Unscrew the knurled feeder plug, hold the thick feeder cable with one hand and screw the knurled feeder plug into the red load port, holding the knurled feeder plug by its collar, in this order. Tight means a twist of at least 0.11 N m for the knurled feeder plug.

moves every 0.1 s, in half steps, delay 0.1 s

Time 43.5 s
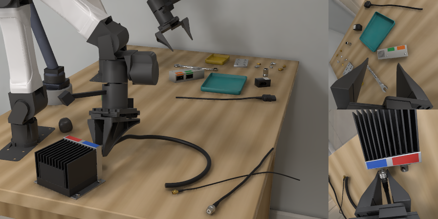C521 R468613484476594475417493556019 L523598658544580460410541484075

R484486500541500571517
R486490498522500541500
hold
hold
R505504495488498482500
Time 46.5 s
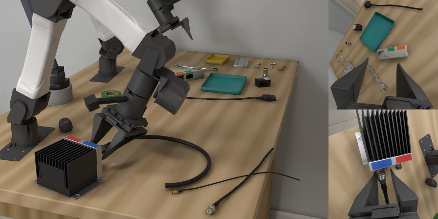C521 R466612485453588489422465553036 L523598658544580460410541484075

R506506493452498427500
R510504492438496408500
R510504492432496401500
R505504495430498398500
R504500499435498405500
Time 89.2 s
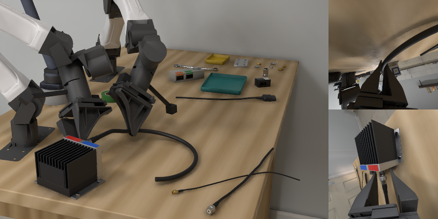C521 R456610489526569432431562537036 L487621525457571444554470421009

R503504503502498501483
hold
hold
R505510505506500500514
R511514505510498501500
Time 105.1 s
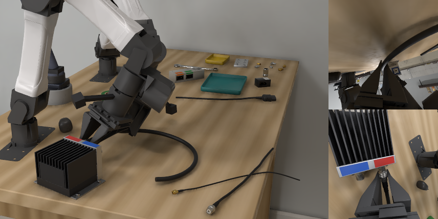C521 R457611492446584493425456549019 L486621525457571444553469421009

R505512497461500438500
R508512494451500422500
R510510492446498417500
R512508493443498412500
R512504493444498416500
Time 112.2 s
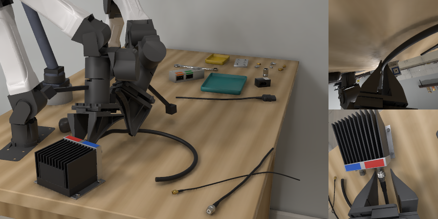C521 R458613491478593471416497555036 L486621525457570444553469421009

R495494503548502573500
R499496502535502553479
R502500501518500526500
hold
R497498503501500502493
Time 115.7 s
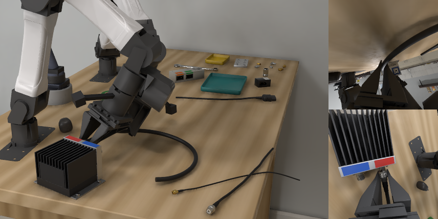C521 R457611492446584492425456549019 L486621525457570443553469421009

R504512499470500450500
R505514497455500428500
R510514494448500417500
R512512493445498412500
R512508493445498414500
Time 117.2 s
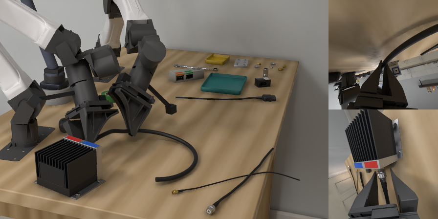C521 R459613490512584448423541549036 L486621525457570443553469421009

R492500508560502585500
R492498506558502584500
R495496505551502578500
R499494502542502565479
R502498501527502538500
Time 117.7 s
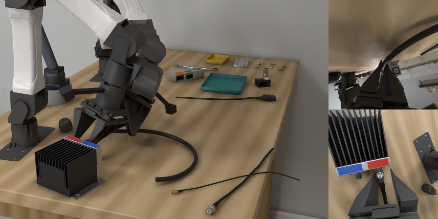C521 R457611492450586490423461551034 L486621525457570443553469421009

hold
R493498504505502505493
R497502503501500498500
R502508501486500475500
R502512499470500450504
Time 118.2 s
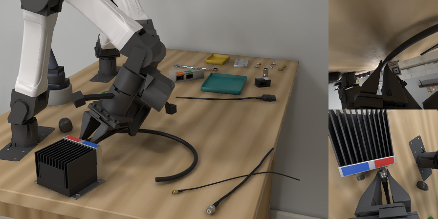C521 R457611492449585490424460550019 L486621525457570443553469421009

R505514497455500428500
R508514494449500420500
R510512492445498414500
R512508493445496414500
R512506493449496420500
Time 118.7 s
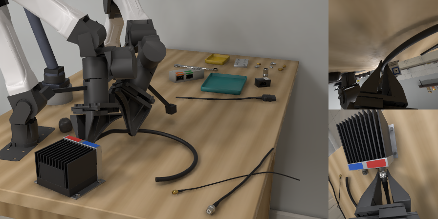C521 R458613490509586449421537549019 L486621525457570443553469421009

R512504495456496432517
R511502499473498455500
hold
R504500501498500493500
R498502499501500502500
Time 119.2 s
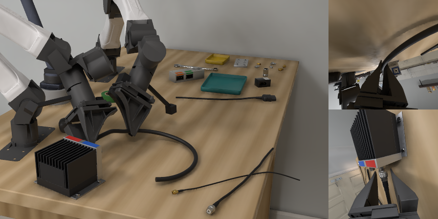C521 R460613490535566434438570536036 L486621525457570443553469421009

R494504500516502525500
R491506504534502551500
R496500505548504567500
R494502507555504579500
R492500506559502587500
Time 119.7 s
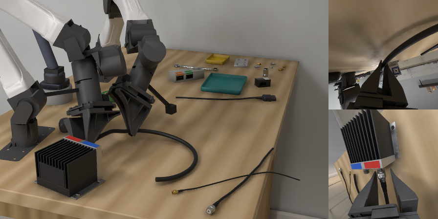C521 R459613490499590457419524553036 L486621525457570443553469421009

R490498506558502584500
R493494504552502576500
R497494503543502564479
R502496501528502541500
hold
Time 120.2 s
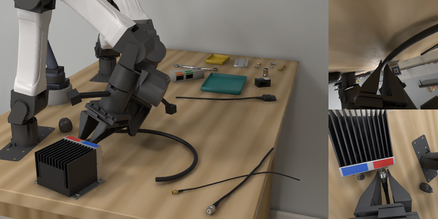C521 R458612491446584493425456549019 L486621525457570443553469421009

R493500504505502505493
R497504503499502498500
R501510502486502475500
R502512501470500450500
R505516497455500428500
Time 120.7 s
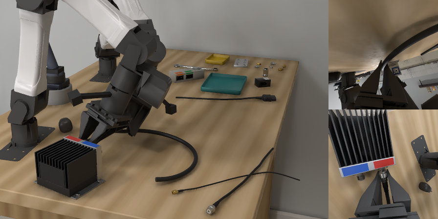C521 R457611491457589484420471552019 L486621525457570443553469421009

R509514496448500417500
R512512495445498412500
R512510495445498412500
R514506495449496420500
R513504497457496430500
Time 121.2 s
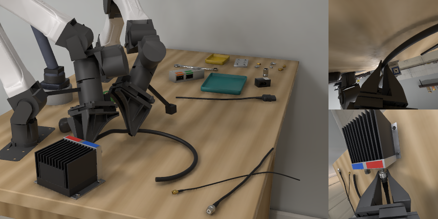C521 R458613489520578441426551544019 L486621525457570443553469421009

R512504501475498456500
R512504503492498477500
hold
hold
R503506503505500497517
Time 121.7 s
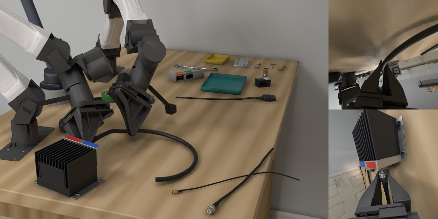C521 R460612489535565432438570536019 L486621525457570443553469421009

hold
hold
hold
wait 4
R499506502505500504500
R497508503520500524500
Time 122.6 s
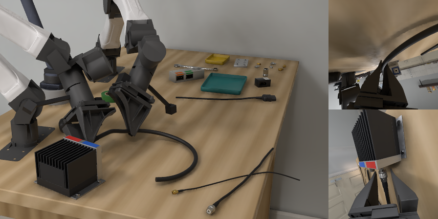C521 R459613489534566433437569536036 L486621525457570443553469421009

R497504503534502549500
R498500506548504567500
R498500508556504577500
R494500509560502585500
R492498506558502584500
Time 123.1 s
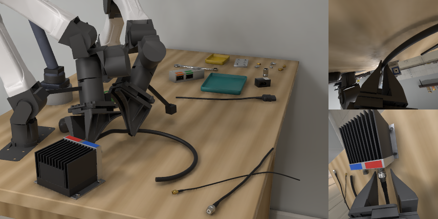C521 R458613491493592461417516554036 L486621525457570443553469421009

R493496504553502579500
R497496503542502565479
R500498500526502540500
hold
R493500504505502505500
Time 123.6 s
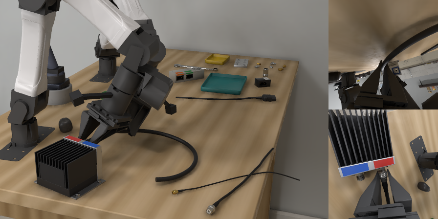C521 R457611491445583493426455549019 L486621525457570443553469421009

R497504503501502498500
R502510501486500475493
R504514499470500450504
R507516498455500428500
R510516494448500417500
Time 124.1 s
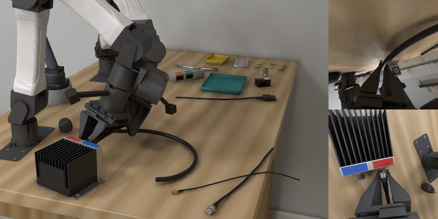C521 R457612491468592476417485554019 L486621525457570443553469421009

R512514493446498411500
R514510494445496412500
R516506494449496420500
R516504496457496430517
R515504498475498454500
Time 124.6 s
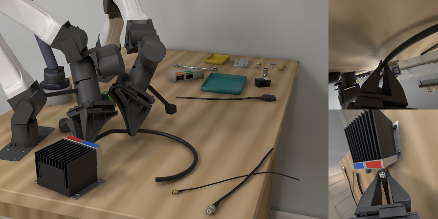C521 R458613489527572436431561539021 L486621525457570443553469421009

hold
R506498502498500491500
R498500501501500502500
R493504502515502527500
R491504504534502551500
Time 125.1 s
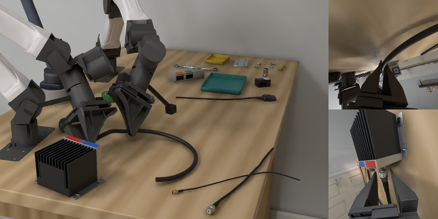C521 R460613489534568435437568537036 L486621525457570443553469421009

R495500505548504567500
R492500506555504579500
R492500508559502587500
R490496508558502584500
R493494504552502576500
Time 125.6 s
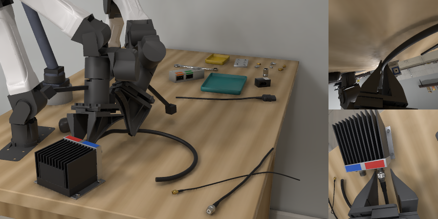C521 R458613491478593472416497555036 L486621525457570443553469421009

R497494503542502565479
R500498500526502540500
hold
R492500506505502505493
R495504505501502498500
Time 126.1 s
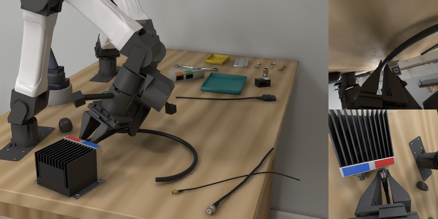C521 R457611491445583493426454549019 L486621525457570443553469421009

R499510502486502475500
R502514501470500450500
R505516497457500428500
R509516496450500418500
R512514495447498415500
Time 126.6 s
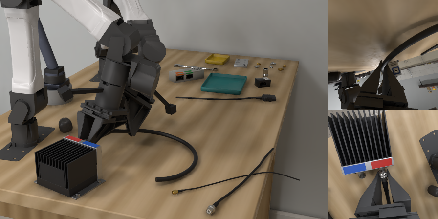C521 R457612491476593472416495554019 L486621525457570443553469421009

R512510493445498414500
R514508494449496420500
R516504496456496432517
R515504500473498453500
hold
